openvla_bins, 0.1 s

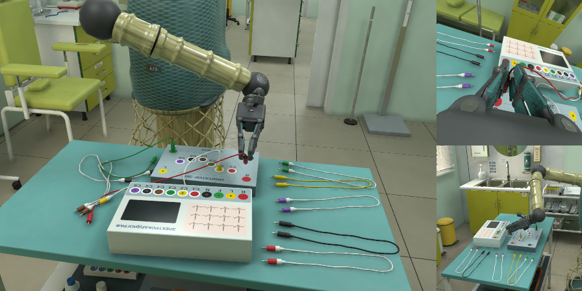R 76 13 1053, -16 84 -52, -99 -10 14, 12. Camera 664, 2 -88 -48

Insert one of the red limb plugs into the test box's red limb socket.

130 133 131 127 127 128 0
